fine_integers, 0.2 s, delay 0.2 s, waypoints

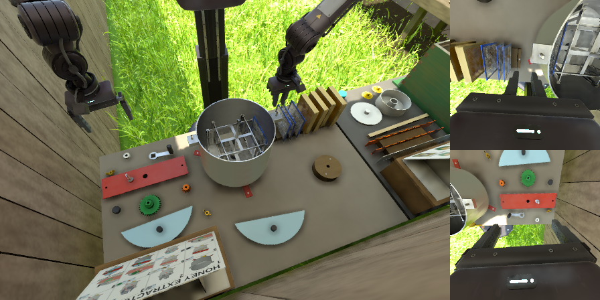R 486 -366 431, 0 0 -100, 23 -97 0, 110. L 358 215 277, 0 -1 -100, 17 -99 1, 25. Base. Camera 957 -88 945, -52 7 -85, 16 99 -1
48609,-36558,43101,31204,3615,-26,11000,35822,21499,27677,31233,2674,49,2502,0,0,0

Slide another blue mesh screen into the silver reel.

48651,-36630,42991,31202,3613,-36,11000,33306,25009,25168,31339,2640,20,2502,-29,-18,3
